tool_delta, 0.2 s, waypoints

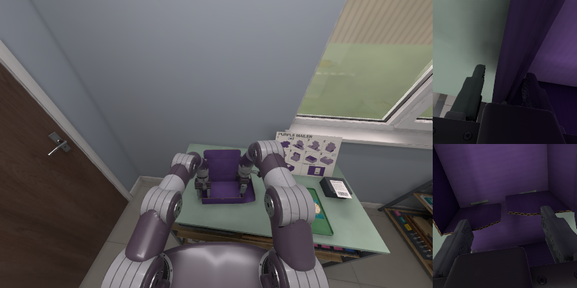R 155 797 480, 0 100 1, 0 -1 100, 86. L -78 849 426, 1 92 -40, 100 -1 2, 48. Base. Camera 885, 0 69 73, 100 0 0

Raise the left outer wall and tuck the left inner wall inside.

R499498508501500500501 L500499502500500500499 B500500500
